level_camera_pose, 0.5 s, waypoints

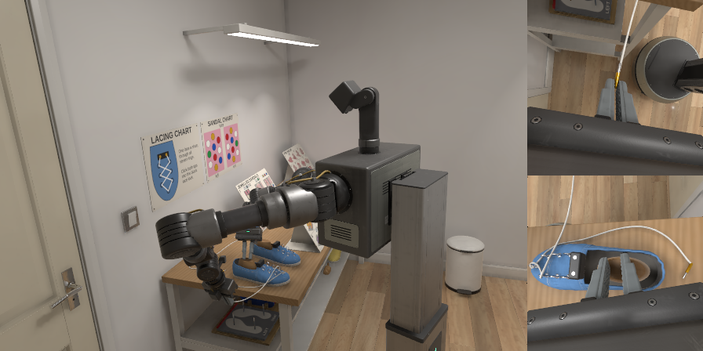R -127 754 1511, -13 82 -56, -98 -1 22, 17. L -179 764 1193, 21 89 40, 88 0 -47, 5. Base. Camera 852, -2 25 97, 100 7 0
R468689628487582444402499522017 L455691548521589540588500453005 B500500500

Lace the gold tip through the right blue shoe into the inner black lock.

R472684631486584448403499524036 L465694578521586547588504453000
